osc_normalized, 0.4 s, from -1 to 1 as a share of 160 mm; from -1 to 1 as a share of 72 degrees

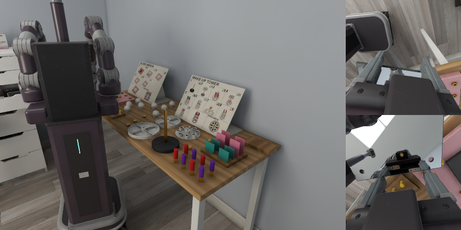R 329 -83 121, 2 8 -100, 96 -27 0, 80. L 392 136 124, -2 -8 -100, 96 -27 0, 80. Base. Camera -1229 -123 600, 86 -31 -40, -33 -94 1

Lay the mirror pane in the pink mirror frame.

[-0.001, 0.002, 0.001, 0.000, 0.000, 0.000, -0.70, -0.001, 0.002, 0.000, 0.000, 0.000, 0.000, -0.70, 0.141, 0.027, 0.005]
